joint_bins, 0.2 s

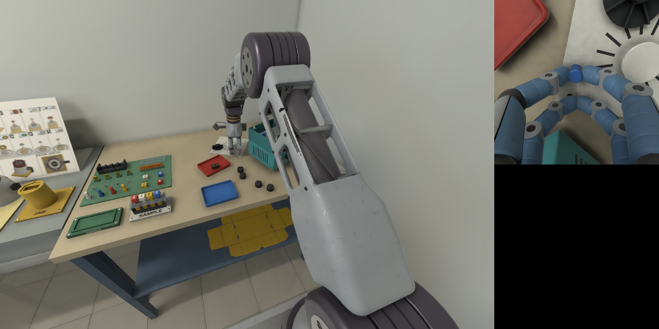R joints 1 51 70 0 59 15, 1007 -18 21, 0 0 -100, 96 -27 0, 9, tips 18 -13 146, 18 12 146, -18 5 145, -18 -5 145. Torso joints 319. Base. Head -19 39. Camera 321 162 503, 74 -26 -63, -33 -94 0

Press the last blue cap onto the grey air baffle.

128 128 128 128 128 128 0 128 128 128 128 128 128 128 128 128 128 128 128 128 128 128 128 128 128
